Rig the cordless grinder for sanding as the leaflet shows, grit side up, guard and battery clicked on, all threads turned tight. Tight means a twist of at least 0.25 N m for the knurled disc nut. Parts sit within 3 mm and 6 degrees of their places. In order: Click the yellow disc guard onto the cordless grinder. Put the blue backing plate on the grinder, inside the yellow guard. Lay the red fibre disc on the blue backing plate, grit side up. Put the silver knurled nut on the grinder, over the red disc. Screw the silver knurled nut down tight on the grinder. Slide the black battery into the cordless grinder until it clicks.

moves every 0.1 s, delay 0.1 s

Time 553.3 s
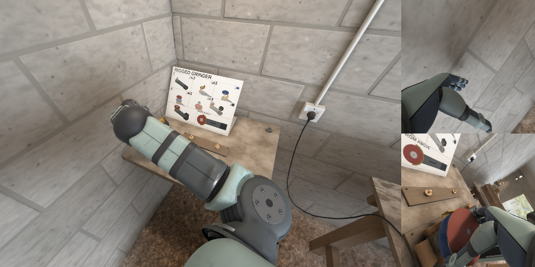C545 R463629367513599491597486482080t513486600i517593601m504590605r489587602e464560314 L383594263494600499585505448081t513511603i518411604m503410605r490410602e426516191 E442545

R502504498498500494500
R501506497499500494500
R501507498500500496500
R502507498
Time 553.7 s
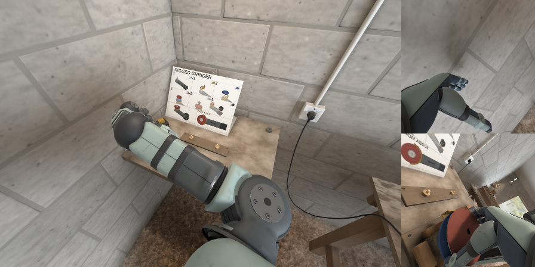C545 R463630367519598489596480482080t513486600i517593601m504590605r489587602e463564314 L383594263494600499585505448081t513511603i518411604m503410605r490410602e426516191 E442545

R503507498
hold
R502501499
Ri500498501m500499500
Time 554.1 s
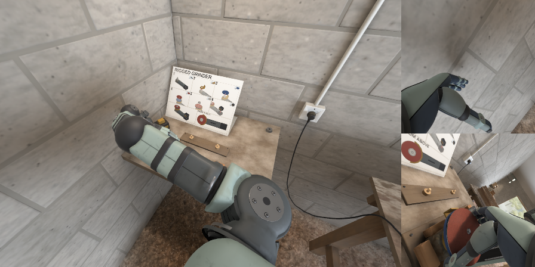C545 R463633366520597489596478482080t513486600i517593601m504590605r489587602e463566314 L383594262494600499585505448081t513511603i518411604m503410605r490410602e426516191 E442545

Rt499503501
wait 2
Rt500501501i500499501
Rt501500500i500499500m500499500r500499500
Rt500500499i500500499m500501500r500501500
Rt500500499i500501499
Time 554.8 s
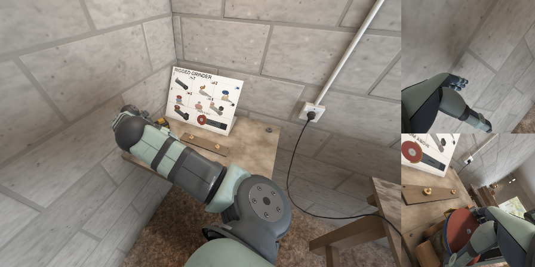C545 R463633367520597489596478482080t513485600i518594601m504590605r489587602e463566314 L383594263494600499585505448081t513511603i518411604m503410605r490410602e426516191 E442545

Rt499499499m500502499r500502500
Rt498499500i500502499m500502499r500502500
Rt503495498i500505497m500505497r500505498
Rt499491495i500509494m500511493r500511494
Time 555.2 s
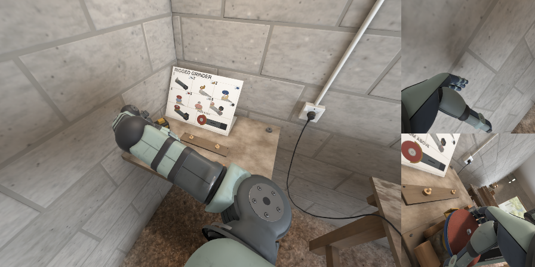C545 R463633367520597489596478482080t512483599i518595600m504592604r489589602e462566314 L383594262494600499585505448081t513511603i518411604m503410605r490410602e426516191 E442545

Rt498490493i500511492m500514490r500512493
Rt499493495i500508495m500511493r500514491
Rt501497498i500503498r500509494
hold
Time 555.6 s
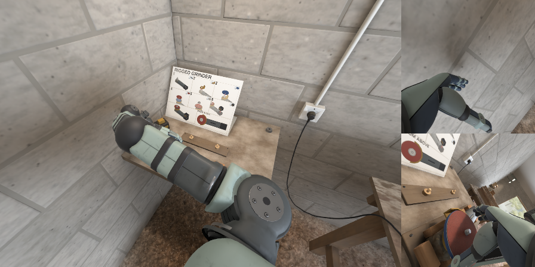C545 R463633367520597489596478482080t512473593i518607593m503606595r489604593e462566314 L383594263494600499585505448081t513511603i518411604m503410605r490410602e426516191 E442545

R501497499
R501491498
R501482498
R501473499
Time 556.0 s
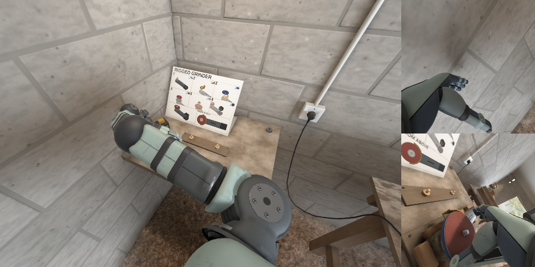C545 R463630366520597489596478482080t513472593i518606593m503607594r489607591e462566314 L383594262494600499585505448081t513511603i518411604m503410605r490410602e426516191 E442545

R502472499
R502477499
R501486499
R501494499
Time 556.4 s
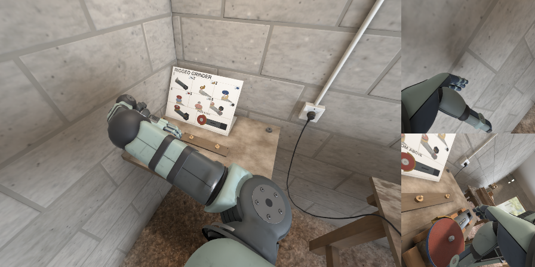C545 R463620367520597489596478482080t513472593i518606593m503607594r489607591e462560312 L383594263494600499585505448081t513511603i518411604m503410605r490410602e426516191 E442545

R501499499
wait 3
Ri500499501
Rt500504503i501496504m500497502r500493503
Rt500509507i502490508m501492506r500465507
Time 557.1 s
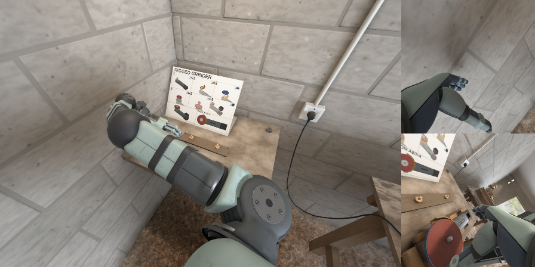C545 R463620367520597489596478482080t513472593i518606593m503607594r489607591e462559311 L383594263494600499585505448081t513511603i518411604m503410605r490410602e426516191 E442545

Rt500514509i502486510m502486509r501434487
Rt500513507i501487507m502486508r502439466
Rt500509504m501490505r503465460
hold
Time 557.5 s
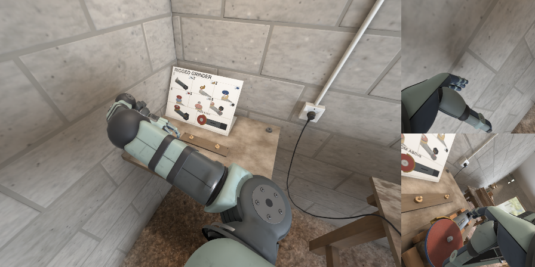C545 R463620366520597489596478482080t513485601i520593603m505594603r490543581e462559311 L383594263494600499585505448081t513511603i518411604m503410605r490410602e426516191 E442545

Ri500499501
Rr500500496
R505499500t500504501i500491501m500496500r500500498
R513499503500498501500t500507501i500488501m500492500
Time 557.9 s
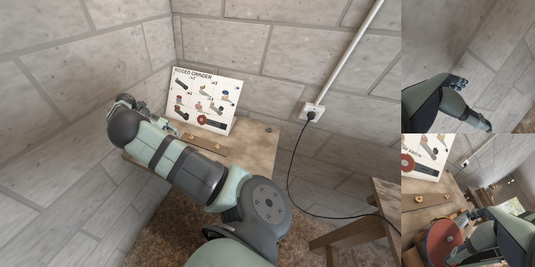C545 R463620367520597489596478482080t513489603i520590604m505590605r492534556e462559311 L383594263494600499585505448081t513511603i518411604m503410605r490410602e426516191 E442545

R527499508500496502500t500509501i500487500m500490500
R543499513500494502500t500510500i500489500m500489500
R556499517500493503500t500511500i500495500m500489500
R562499519501492503500t500506500i500496500m500495500
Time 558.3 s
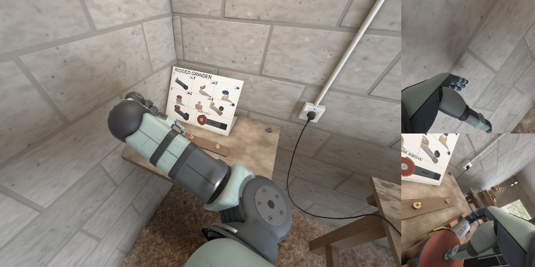C545 R474620370519598490597480487065t513499604i520574605m505579605r492534555e465553313 L384594263494600499585505448081t513511603i518411604m503410605r490410602e426516191 E442545

R563500520501491503500t500505500m500495500
R563500520501491503500t500506500i500497500
R563499520501491503500t501522498i500489500m500490499r500500498
R563499520501491503500t500502500i500499500m500498500r499500500e524487515
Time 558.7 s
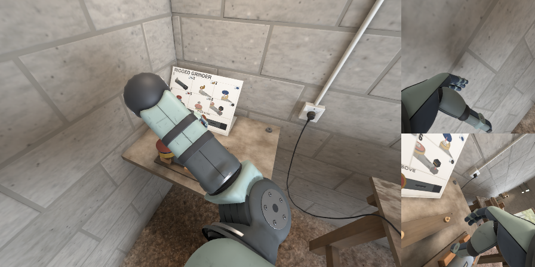C545 R499620379515599493599484499051t513507604i520570605m505571605r492534555e476541319 L383594263494600499585505448081t513511603i518411604m503410605r490410602e426516191 E442545

R563499520501491503500i500502500r500500501
R562499520501491503500r500500501
R562499520501491503500
R563499521501491503500m500501500
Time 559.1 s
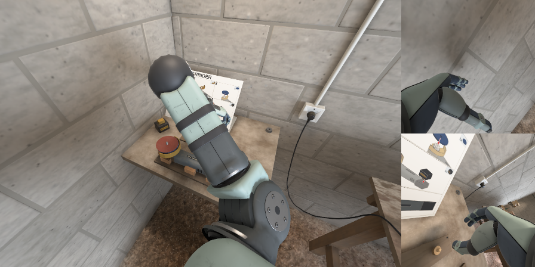C545 R525620388512599495599489512045t513511604i520569605m505569605r492534555e487536325 L383594263494600499585505448081t513511603i518411604m503410605r490410602e426516191 E442545

R564499521501491503500
R563499520501492503500
R562499520501492503500
R562498520502491503500
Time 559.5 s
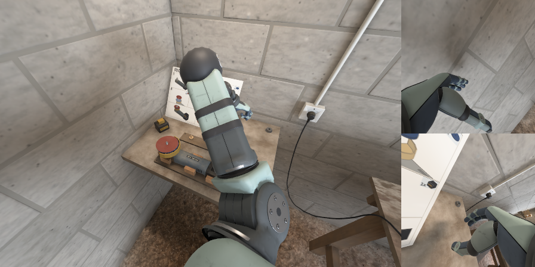C545 R551620397508600496597493524047t513509604i520569605m505570605r492534555e503536333 L383594263494600499585505448081t513511603i518411604m503410605r490410602e425516191 E442545

R563498520502491503500
R563499520501491503500
R561501519501492502500
R558505518501492502500
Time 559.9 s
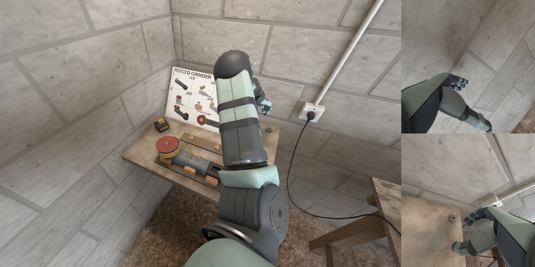C545 R577620406503600498593497536047t513509604i520569605m505570605r492534555e522540340 L383594262494600499585505448081t513511603i518411604m503410605r490410602e425516191 E442545

R549515515501493502500
R536527511501495502500
R522535506501497501500
R510538502
